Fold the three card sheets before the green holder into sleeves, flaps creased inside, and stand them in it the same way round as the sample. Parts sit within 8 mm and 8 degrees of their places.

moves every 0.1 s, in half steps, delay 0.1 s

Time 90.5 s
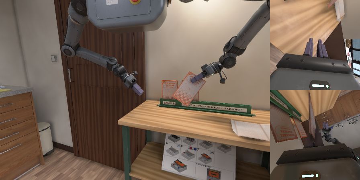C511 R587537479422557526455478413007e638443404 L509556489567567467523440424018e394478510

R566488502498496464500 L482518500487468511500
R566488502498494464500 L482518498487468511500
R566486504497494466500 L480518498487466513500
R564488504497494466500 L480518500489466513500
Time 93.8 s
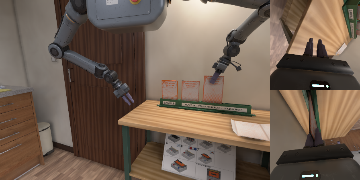C511 R622543490461590518456499410006e638449411 L492571488558582500582442499018e382481494

R500526500
R500528500
R500526500
R502524500
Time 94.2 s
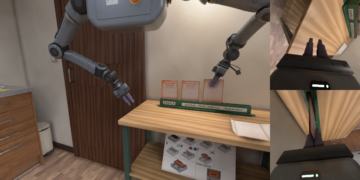C511 R622548490461590518456499410006e637453412 L492571488558582500582442499018e382481494

R500514500
hold
R500504500500500498500
hold
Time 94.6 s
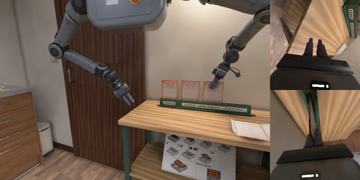C511 R622551491461590518456499410006e637455413 L492571488558582500582442499018e382481494

hold
R500500500500500500500
hold
hold
hold
R500500500500500500529
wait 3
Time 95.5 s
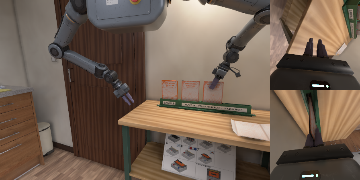C511 R622551491461590518456499410008e637455413 L492571488558582500582442499018e382481494

hold
hold
hold
R500484500
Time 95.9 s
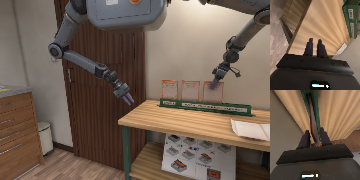C511 R622551491461590518456499410035e637455413 L492571488558582500582442499018e382481494

R502462498500500498500
R507436495
R503418488500500500504
R490434463498500498500
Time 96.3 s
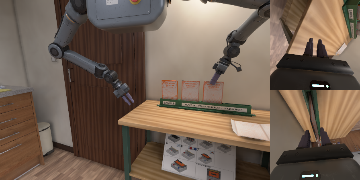C511 R623541490462591518456500410035e638449411 L492571488558582500582442499018e382481494

R473468429497500492500
R465498406495502489500
R474514399493502491500
R490526401495500491500
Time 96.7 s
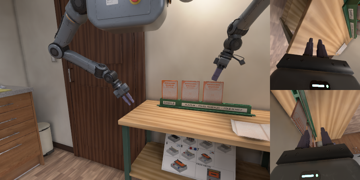C511 R617535474468594515455499411039e640427404 L492571488558582499582442499018e382481494

R501534404495500489500
R507540404495502489500
R509544404495502489500
R511544405495500489500
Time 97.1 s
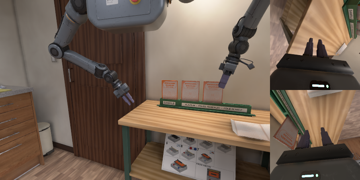C511 R618543452476596512454499411039e638413403 L492571488558582500582442499018e382481494

R509544404495500489500
R511544405493502489500
R511544405493502489500
R511542405495500487500
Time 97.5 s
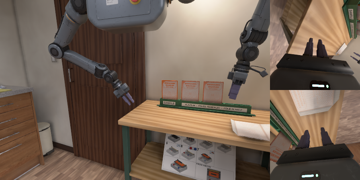C511 R620553431484598508453499412039e638412403 L492571488558582500582442499018e382481494

R509542404495500487500
R511544405495502489500
R509546406495502489500
R510556423493502489500
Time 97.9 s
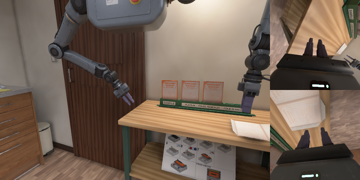C511 R623563410492600504453500412039e638417402 L492571488558582500582442499018e382481494

R507568446493500489500
R503564472497500492500
R501548490497502494500
R502526498
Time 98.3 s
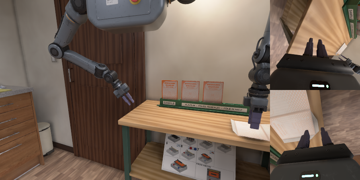C511 R624576400499600501452500412039e638430399 L492571488557582500582443499018e382481494

R502508502500500498500
hold
R498500500
hold
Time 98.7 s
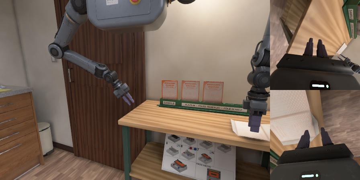C511 R624578400500600500452500412039e638433398 L492571488558582500582442499018e382481494

hold
R502520500
R502540498498500500500
R498546498
R500540500
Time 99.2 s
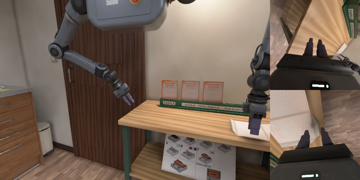C511 R624582400500600500452500412039e637438398 L492571488558582500582442499018e382481494

R502528500
R502514500
R500506502
hold
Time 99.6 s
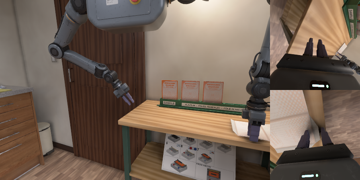C511 R624589400500600499452500412039e636444397 L492571488558582500582442499018e382481494

R500500500
R500500500500498500460
hold
R500500500
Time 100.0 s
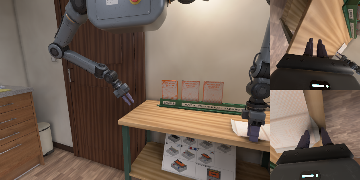C511 R624589400500600500452500412039e636444397 L492571488558582500582442499018e382481494

hold
hold
hold
R497514494
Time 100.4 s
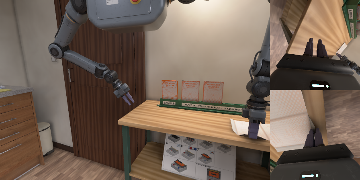C511 R625587400500600500453501412005e636442397 L493571488558582500582442499018e382481493

R491510487
R491502491
R482500502500498500500
R472500517504496498500
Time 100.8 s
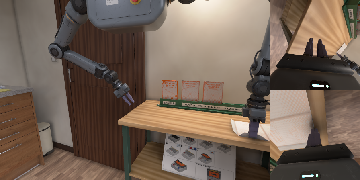C511 R625587400500600500453500412000e637442397 L492571488558582500582442499018e383481494

R453500528509492495500
R436500536513488493500
R422500537517488494500
R416500538519486492500
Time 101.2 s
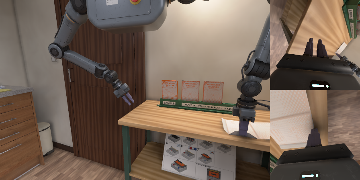C511 R615587406503600507458508410000e636444396 L492571488558582500582442499018e382481494

R416502540519486492500
R414502542519486494500
R413502544521486494500
R414502542521486494500
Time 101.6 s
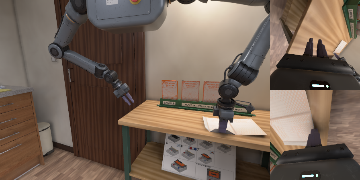C511 R597587415507597521468522408000e632454393 L492571488558582500582442499018e382481494

R413502544521484494500
R415502544520484496500e461566490
R415502544518488496500
R417502546516490498500
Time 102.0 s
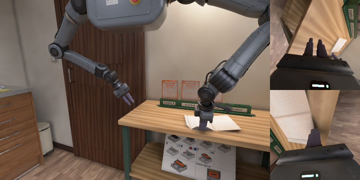C511 R578587424508593537480538409000e624468390 L492571488557582500582443499018e382481494

R415502546510494499500
R417502546
R419502548
R421502549
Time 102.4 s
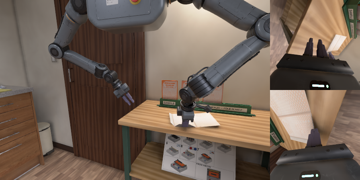C511 R559587434508589544485545412000e614481388 L492571488558582500582442499018e382481494

R423502545e446552515
R430502539
R447502531
R464502521500500500520
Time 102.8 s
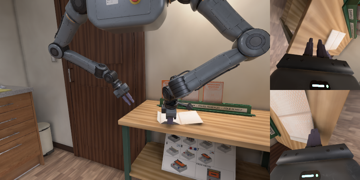C511 R543587444508589544485545412000e602492391 L492571488558582500582442499018e383481493

R483502510
hold
hold
hold
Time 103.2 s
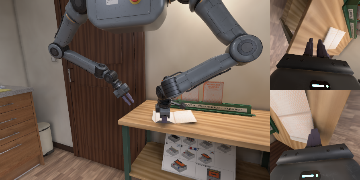C511 R538587447508589544485545412000e597496391 L492571488558582500582442499018e383481493

hold
R502498498 L502498500
R501484492 L514492501
R499466488500500500540 L530484501498498500500
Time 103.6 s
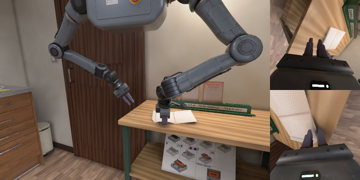C511 R538587446508589544485545412020e598495391 L492571488557582500582443499018e383481494

R510448503502496500540 L554480501
R520440526506492499532 L572482503500496500500
R535452554510488499500 L590496507
R540472568510488499500 L590514505500496502500
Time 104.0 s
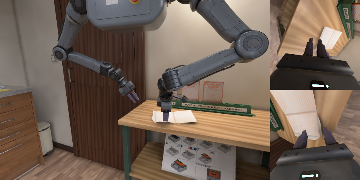C511 R540577448507588546488547413060e602492390 L503567489558582500582442501018e389486496

R541490570508490499500 L580536504
R534504564508490501500e541482536 L560552502500496500500
R526510547506492501500 L538548500
R517510530504494500500 L522534500
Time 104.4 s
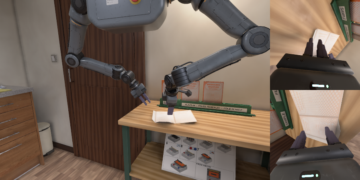C511 R548573462503585553495553415066e611488397 L521574490557582502582443503018e405496496

R507508513 L510518501
hold
hold
hold
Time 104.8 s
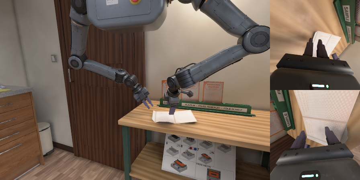C511 R550575466501584554497554416066e614486399 L524579490557582502582443503018e410499495

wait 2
R498518502 L502510500
R496534504500500498500 L506522501
R498536504 L508530499500498500500
R498532502 L510534499
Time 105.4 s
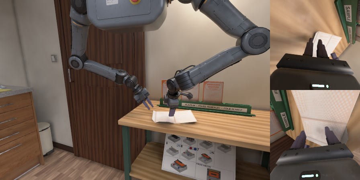C511 R550579467502584554498554416066e612488399 L524581490557582502582443503018e411499495

R500526498 L517524496
R500518498 L522512496
R500512500 L526502497
L524496496
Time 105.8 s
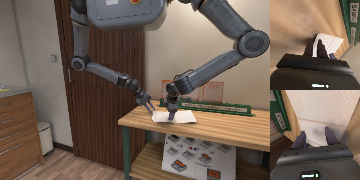C511 R550584467502584554498554416065e610490400 L528586489557582502582443504018e415502493

L522492496
L522492496
L524494496
L524500496
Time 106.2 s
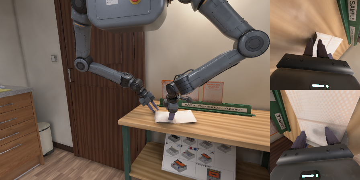C511 R550584467502584554497554416065e610490400 L533586488557582502582443504018e419503493

L512512497
L504522498
L500522500
L500522500
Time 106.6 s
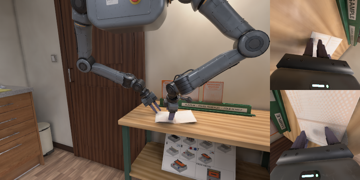C511 R550584467502584554497554416065e610490400 L536587488557582502582443504017e423504493

L500506500
L499492492
L492490459
R500508500 L485498428
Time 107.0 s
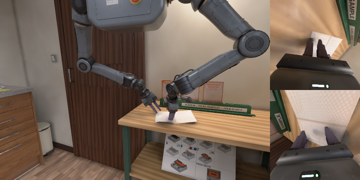C511 R550584467502584554497554416065e610490400 L536586488557582502582443504018e422504493

R500490500 L487512446
R494470495 L496522480
R470462475504492500500 L500522498
R443468446506486501500 L498524498
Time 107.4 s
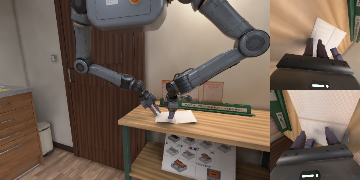C511 R549581467502584554498554416066e611489399 L534587478558582502582442504017e421505489

R433480427506486501500 L498524498
R437494426504490500500e463518470
R455522441502494498500e464520482
R474542461e469518491
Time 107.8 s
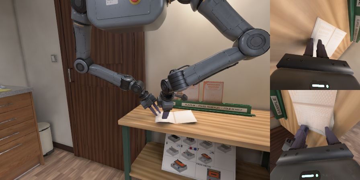C511 R536576453496582557505557418066e605491393 L534587478558582503581442504016e421505488

R490532481e482510496
Re496504500
hold
hold
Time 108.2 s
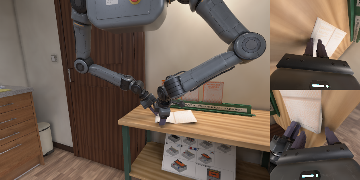C511 R532582448496582557506557418066e601494392 L534587478558582503581442504016e421505488

R502500496
hold
R502500496
R503500494
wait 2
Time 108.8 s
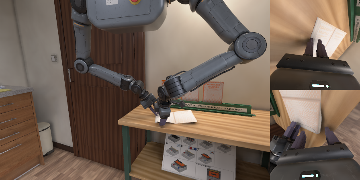C511 R532582447496582557507557418066e601494392 L534587478558582503581442504016e421505488

hold
R505502509
R506506517
R506502523
R506496523
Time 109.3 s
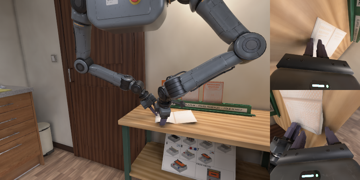C511 R533583449496582557507557418066e601494392 L534587478558582503581442504016e421505488

R506492521
R506492521
R506496523
R506502521
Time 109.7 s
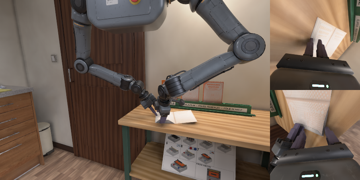C511 R533582454496582557507557418066e602494394 L534587478558582503581442504016e421505488

R505514513
R502522504
R502522498
R502524500
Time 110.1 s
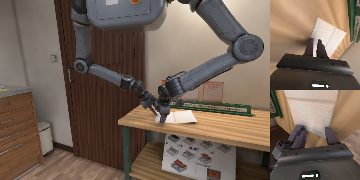C511 R534583457496582557506557418065e602495396 L534587478558582503581442504016e421505488

hold
hold
hold
R500520500
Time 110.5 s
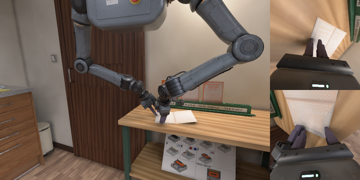C511 R534583457496583556506556417064e602494396 L534587478558582503582442504016e421505488

R500506500
R506490499
R533490493
R559496488
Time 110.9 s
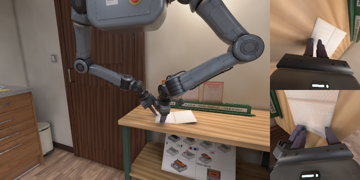C511 R535582457496583556506556418066e603494396 L534587478558581503581442504016e421506488

R545510490
R517522496
R502522496
R502524498
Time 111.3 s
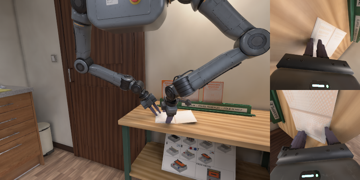C511 R542583456496582557506557418064e608490395 L534587478558582503581442504016e421505488

hold
hold
hold
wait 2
R502518498
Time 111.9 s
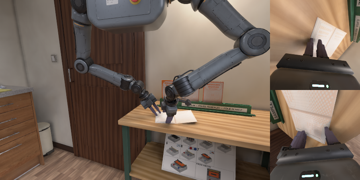C511 R542583456496583556506556418063e608490395 L534587478558582503582442504016e421505488

R504490496e506496503 L498518498
R513462491504502498500e517484496 L498514498
R538460478514508499500
R564476462522516500500 L498514498
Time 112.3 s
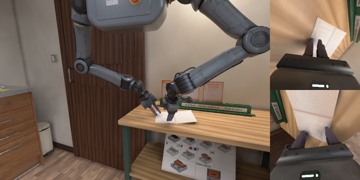C511 R545578455497581558505558419066e610488395 L534587478558582503582442504017e421506488

R579488455524518498500
R581494454524518498500
R581496456524518498500
R579496457522518498500
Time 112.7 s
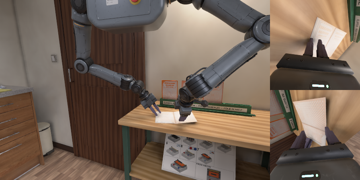C511 R562576446506570571496572430066e614481389 L534587478558582503582442504017e421505488

R564496464518514498500
R545496472512510499500
R521498486506506499500
hold
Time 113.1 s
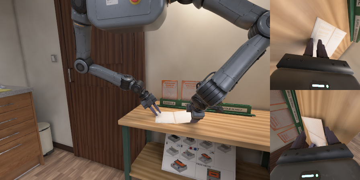C511 R574575439513561578490579440066e614478385 L534587478558582503582442504017e421505488

R500502500
R502502498500500500500
hold
hold
